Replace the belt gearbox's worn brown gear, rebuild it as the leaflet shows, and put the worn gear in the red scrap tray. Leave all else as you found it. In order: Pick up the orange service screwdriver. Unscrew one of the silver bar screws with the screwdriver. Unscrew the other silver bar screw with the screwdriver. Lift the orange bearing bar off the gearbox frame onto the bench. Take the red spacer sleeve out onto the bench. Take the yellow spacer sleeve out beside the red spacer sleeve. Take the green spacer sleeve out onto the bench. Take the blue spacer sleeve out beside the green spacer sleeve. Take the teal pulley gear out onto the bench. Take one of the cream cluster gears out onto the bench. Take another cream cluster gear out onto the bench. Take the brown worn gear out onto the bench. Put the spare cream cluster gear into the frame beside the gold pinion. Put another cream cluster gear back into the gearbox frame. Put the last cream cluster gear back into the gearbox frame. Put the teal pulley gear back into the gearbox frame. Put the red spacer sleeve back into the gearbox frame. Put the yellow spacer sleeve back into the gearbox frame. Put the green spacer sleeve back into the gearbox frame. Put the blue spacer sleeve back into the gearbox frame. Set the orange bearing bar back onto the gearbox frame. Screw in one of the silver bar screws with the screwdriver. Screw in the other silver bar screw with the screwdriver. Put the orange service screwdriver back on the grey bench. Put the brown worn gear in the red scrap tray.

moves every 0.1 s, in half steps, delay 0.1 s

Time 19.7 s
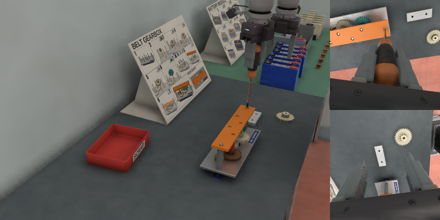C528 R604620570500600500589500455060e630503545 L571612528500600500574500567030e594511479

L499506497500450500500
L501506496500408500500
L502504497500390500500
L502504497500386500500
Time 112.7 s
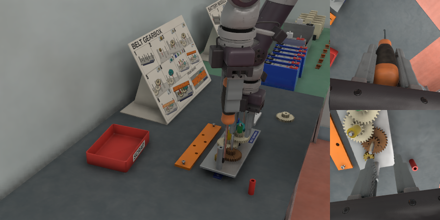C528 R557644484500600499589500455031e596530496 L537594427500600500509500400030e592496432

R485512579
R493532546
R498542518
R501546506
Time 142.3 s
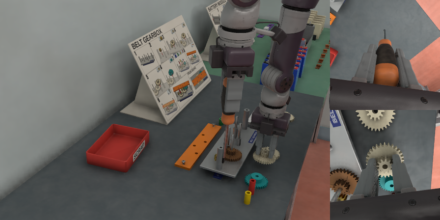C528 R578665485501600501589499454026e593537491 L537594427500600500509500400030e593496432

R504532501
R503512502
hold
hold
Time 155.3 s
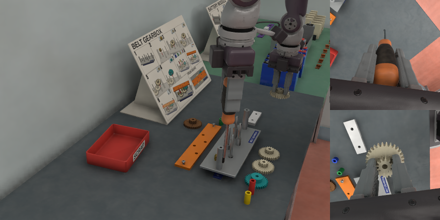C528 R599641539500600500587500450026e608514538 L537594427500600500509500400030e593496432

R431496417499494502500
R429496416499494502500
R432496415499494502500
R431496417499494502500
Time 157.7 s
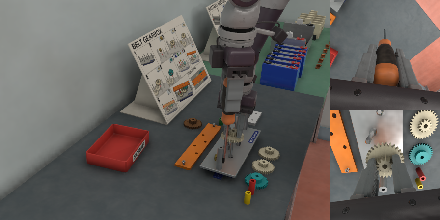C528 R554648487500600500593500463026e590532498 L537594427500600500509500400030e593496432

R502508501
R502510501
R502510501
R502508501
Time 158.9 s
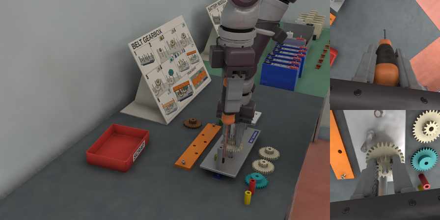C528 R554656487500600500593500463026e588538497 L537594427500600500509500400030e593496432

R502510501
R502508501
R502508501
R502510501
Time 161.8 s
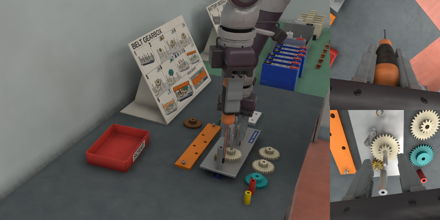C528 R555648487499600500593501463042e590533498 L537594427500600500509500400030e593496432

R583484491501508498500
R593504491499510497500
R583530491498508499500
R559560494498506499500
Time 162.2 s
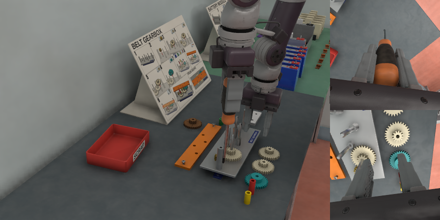C528 R572646485499600500590501457042e598524496 L537594427500600500509500400030e593496432

R536572498
R516568501
R506548502500500500500
R504520501
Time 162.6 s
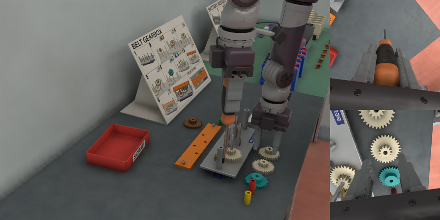C528 R578661485500600500589500455042e594534492 L537594427500600500509500400030e593496432

hold
R504498501
hold
hold
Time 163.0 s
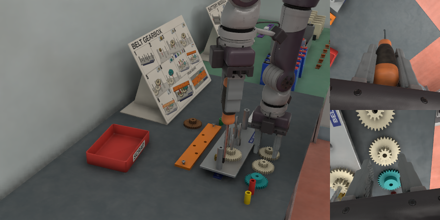C528 R578662485500600500589500455042e594537491 L537594427500600500509500400030e593496432

R502520501500502500497
R502542501
R500542500
R502534501
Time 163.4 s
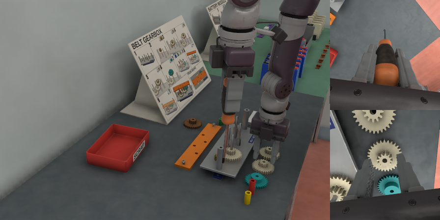C528 R578668485500600500589500454039e592541490 L537594427500600500509500400030e593496432

R503520502
hold
hold
hold
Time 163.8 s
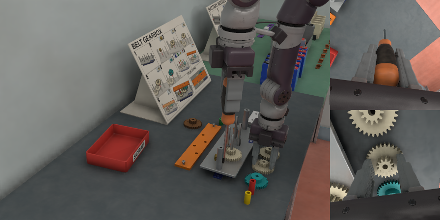C528 R578672485500600500589500454039e591546490 L537594427500600500509500400030e593496432

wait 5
R504498501500502500461
hold
hold
R502498501
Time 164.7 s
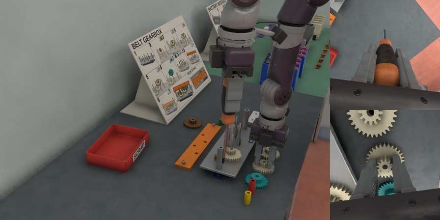C528 R579672485500600500589500453026e591546490 L537594427500600500509500400030e593496432

R502482501
R502456501
R502430501
R503412499
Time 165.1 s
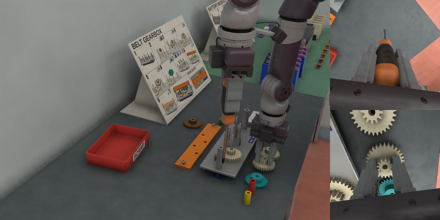C528 R578667485500600500588500453026e592541491 L537594427500600500509500400030e593496432

R498406503
R485408512501498498500
R464424521501496498500
R439450533500494500500
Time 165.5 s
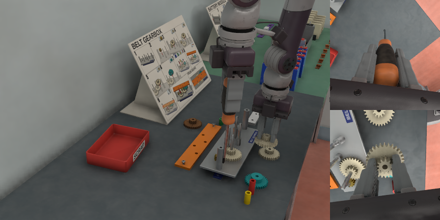C528 R577648486500600500589500454026e599524495 L537594427500600500509500400030e593496432

R422474544500494500500
R416490549502494501500
R428504543502494501500
R452520528
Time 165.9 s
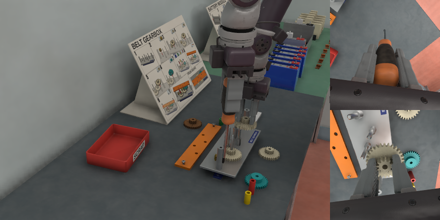C528 R561641494501600499591499458026e595523503 L537594427500600500509500400030e593496432

R475522515
R493510507
hold
hold
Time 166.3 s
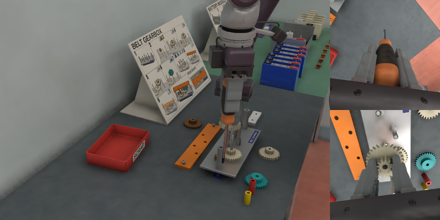C528 R554644498500600500591500460026e591528505 L537594427500600500509500400030e593496432

hold
R502502501
R503506499
R503508499
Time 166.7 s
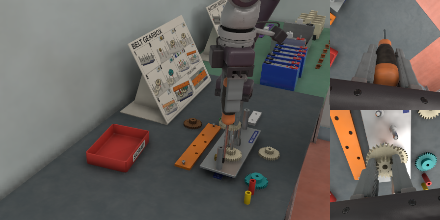C528 R554645498500600500591500460026e591529505 L537594427500600500509500400030e593496432

R503508499
R502508501
R503510502
R503510502
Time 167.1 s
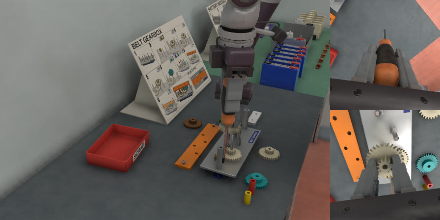C528 R554647498500600500591500460026e590530505 L537594427500600500509500400030e593496432

R503508499
R503508499
R503510502
R503510502
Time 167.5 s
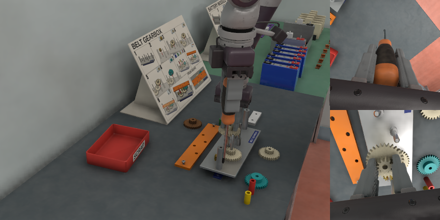C528 R554650498500600500591500459026e589532505 L537594427500600500509500400030e593496432

R503508499
R503508499
R503510502
R503510502
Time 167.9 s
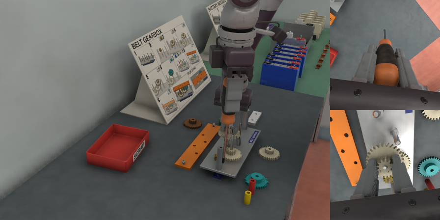C528 R554652498500600500591500459026e588534505 L537594427500600500509500400030e593496432

R502508501
R503508499
R504510501
R503510502
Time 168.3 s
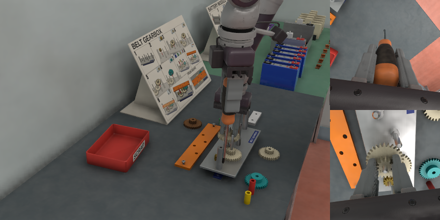C528 R554655498500600500591500459026e588536505 L537594427500600500509500400030e593496432

R502508501
R503508499
R503510499
R502510501
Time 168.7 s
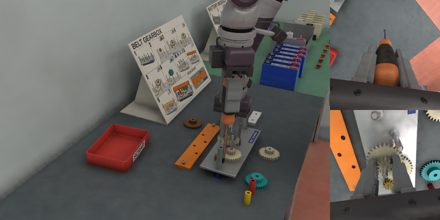C528 R554657498500600500591500459026e587538504 L537594427500600500509500400030e593496432

R503508502
R503508502
R502510501
R503510499
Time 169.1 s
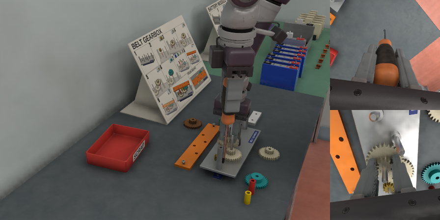C528 R554660498500600500591500460026e586540504 L537594427500600500509500400030e593496432

R503508499
R502506501
hold
R502498501
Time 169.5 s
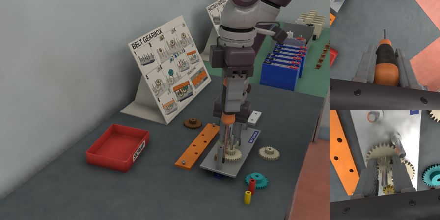C528 R554661498500600500591500459026e586542504 L537594427500600500509500400030e593496432

hold
hold
hold
hold
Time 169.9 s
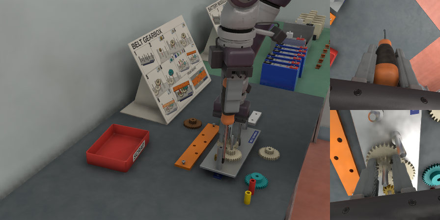C528 R554661498500600500591500460026e586542504 L536594427500600500509500400030e593496432

hold
R502498501500500500516
hold
hold
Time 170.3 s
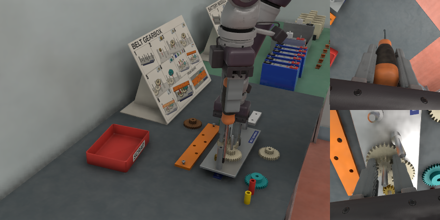C528 R554661498500600500591500459040e586542504 L537594427500600500509500400030e593496432

hold
R504494501
R504466501
R504436501
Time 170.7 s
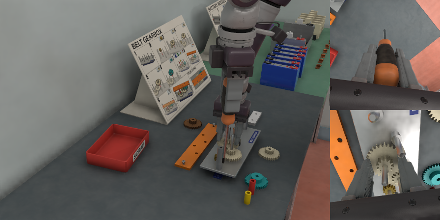C528 R554660498500600500591500459042e586541504 L537594427500600500509500400030e593496432

R518424502
R535428505
R568454507500502500500
R594486511500504500500
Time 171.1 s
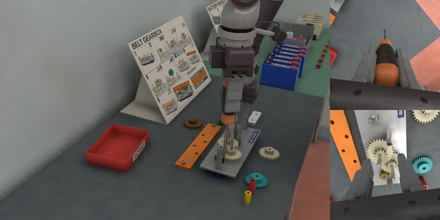C528 R559644499499600500591501459042e592528505 L537594427500600500509500400030e593496432

R605502513501504498500
R603512512501506498500
R586540508
R563566507498502499500
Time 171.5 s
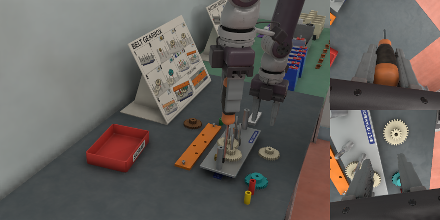C528 R580646501499600500590501456042e599521505 L537594427500600500509500400030e593496432

R535574505e463564490
R512568503e463562490
R503540502e479538495
Re495512497
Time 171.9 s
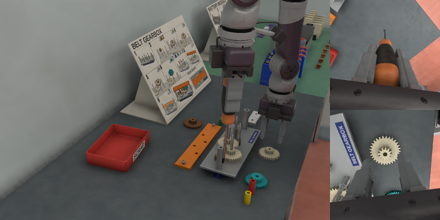C528 R587662502500600500589500455042e592534503 L537594427500600500509500400030e593496432

R504498501
hold
hold
R502520501500500500497
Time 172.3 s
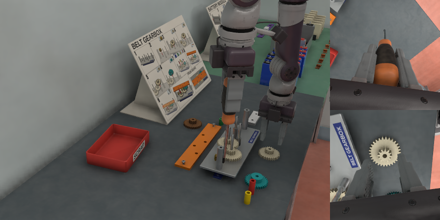C528 R587662502500600500589500455042e592535503 L537594427500600500509500400030e593496432

R502542501500498500500
R502544501
R502534501
R502518501
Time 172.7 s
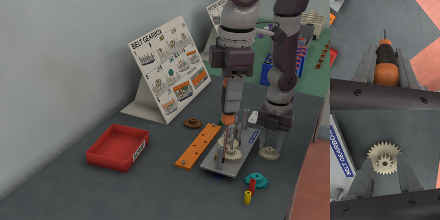C528 R587670502500600500590500456039e589542502 L537594427500600500509500400030e593496432

hold
hold
R504498501500500500461
hold
hold
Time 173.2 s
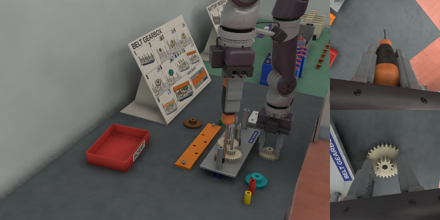C528 R587672502500600500590500456031e589545502 L537594427500600500509500400030e593496432

hold
R502492501
R502464501
R502432501
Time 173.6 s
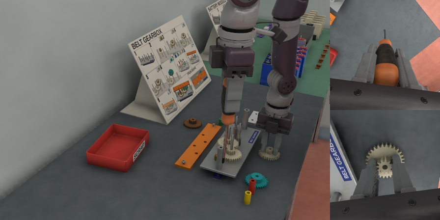C528 R587671502500600500590500456026e589544502 L537594427500600500509500400030e593496432

R502408501
R499398502
R479402503501496498500
R451416505501494498500
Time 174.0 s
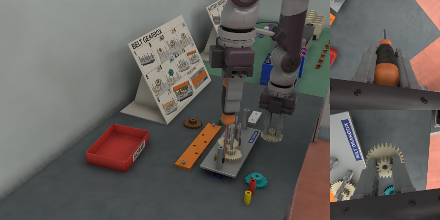C528 R586653502499600500590501456026e596526504 L537594427500600500509500400030e593496432

R421446509501492498500
R404480510500490500500
R420508508500492500500
R445522506501494503500
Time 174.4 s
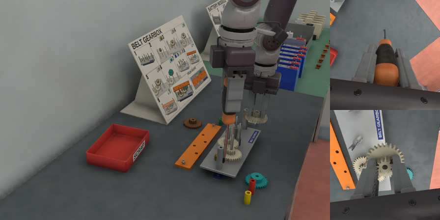C528 R571641503501600500592499462026e598520508 L537594427500600500509500400030e593496432

R473516504501496503500
hold
hold
hold
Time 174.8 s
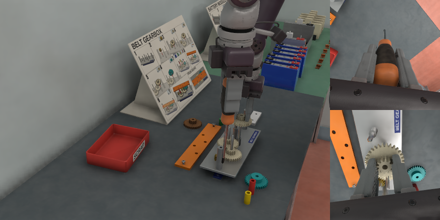C528 R563644504500600500593500464026e594524508 L537594427500600500509500400030e593496432

R502500501
R502504501
R502508501
R503510499
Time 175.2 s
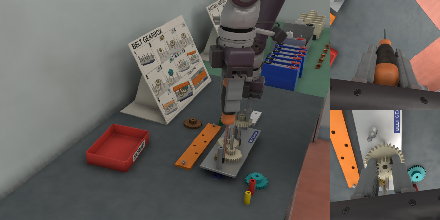C528 R563645503500600500593500465026e593525508 L537594427500600500509500400030e593496432

R504510501
R503510502
R503510502
R503508499
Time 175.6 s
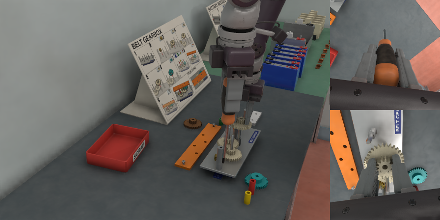C528 R563648503500600500594500465026e592527508 L537594427500600500509500400030e593496432

R503508499
R503510502
R503510502
R502508501
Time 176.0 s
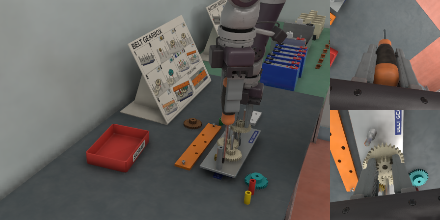C528 R563650503500600500594500465026e591529508 L537594427500600500509500400030e593496432

R502508501
R503510499
R503510499
R503508502
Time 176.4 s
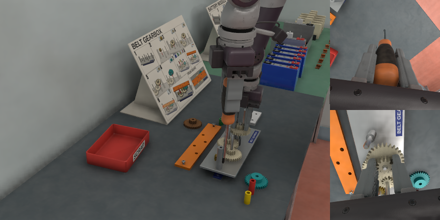C528 R563653503500600500593500464026e590531508 L537594427500600500509500400030e593496432

R503508502
R503510499
R503510499
R503508502
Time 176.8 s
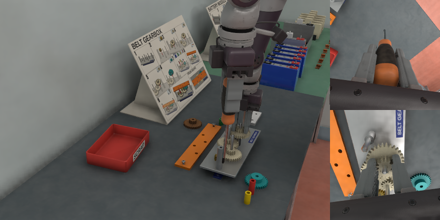C528 R563655503500600500593500464026e589533507 L537594427500600500509500400030e593496432

R503508502
R503510499
R503510499
R503510502
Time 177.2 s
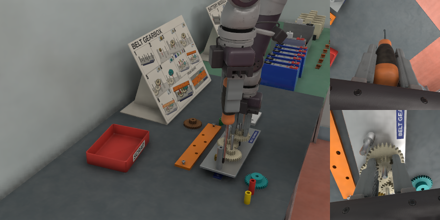C528 R563658503500600500593500465026e588535507 L537594427500600500509500400030e593496432

R503508502
R502498501
hold
hold
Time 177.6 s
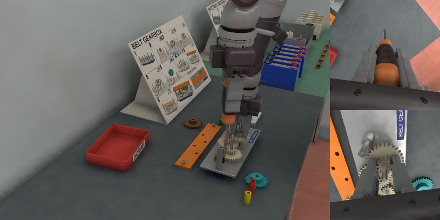C528 R563659503500600500593500465026e588536507 L537594427500600500509500400030e593496432

hold
hold
R504498501
R504498501500500500516
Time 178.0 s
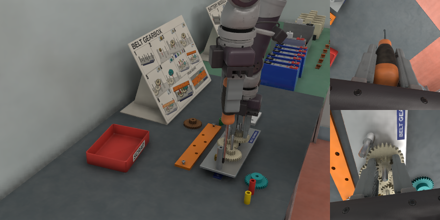C528 R563659503500600500593500465026e588536507 L537594427500600500509500400030e593496432

hold
hold
R502498501
R502496501
R502472501
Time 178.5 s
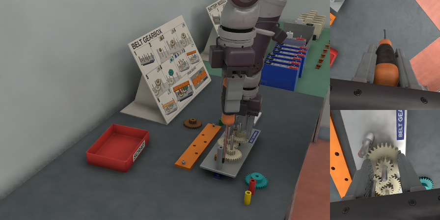C528 R563659503500600500593500465042e588536507 L537594427500600500509500400030e593496432

R503442499
R508432481499502502500
R513438456500504500500
R517462429500506500500
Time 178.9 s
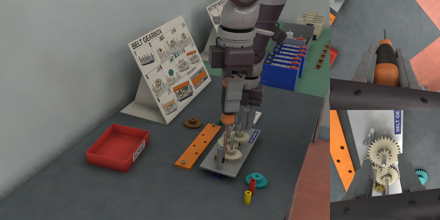C528 R563649502500600500593500464042e592528507 L537594427500600500509500400030e593496432

R520486407498508499500
R522500396498508499500
R524508398498508499500
R520532414498508499500
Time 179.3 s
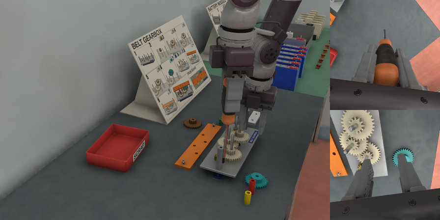C528 R567644483500600501591501459042e597525495 L537594427500600500509500400030e593496432

R516562434497506501500
R510574461
R505572486
R504550498
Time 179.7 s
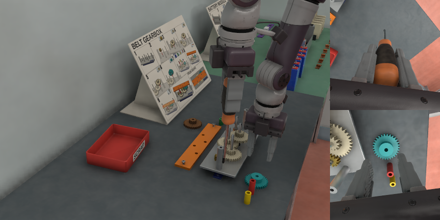C528 R570656468500600501589500455042e596535483 L537594427500600500509500400030e593496432

hold
hold
hold
R502520501
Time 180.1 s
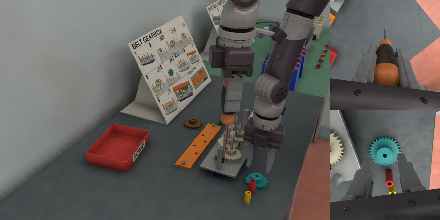C528 R570662468500600500589500455042e595541482 L537594427500600500509500400030e593496432

R502540501
R503544502
R502536501
R502520501
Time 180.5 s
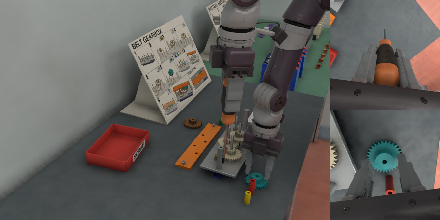C528 R570669468500600500589500455042e593547481 L537594427500600500509500400030e593496432

hold
hold
R504498501500500500460
R504498501500500500460
